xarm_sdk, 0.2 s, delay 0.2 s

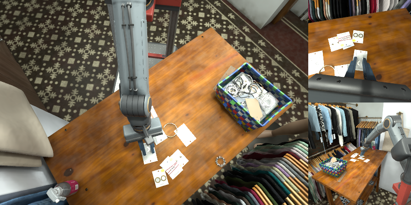R 773 151 17, 42 17 -89, 37 -93 0, 23. Camera 812 177 768, -31 -4 -95, -13 99 0
arm.set_servo_cartesian([772.7, 150.9, 16.9, -179.9, -27.0, 21.8])
arm.set_gripper_position(152)

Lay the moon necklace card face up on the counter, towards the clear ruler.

arm.set_servo_cartesian([772.2, 151.2, 15.8, -180.0, -27.0, 21.8])
arm.set_gripper_position(73)
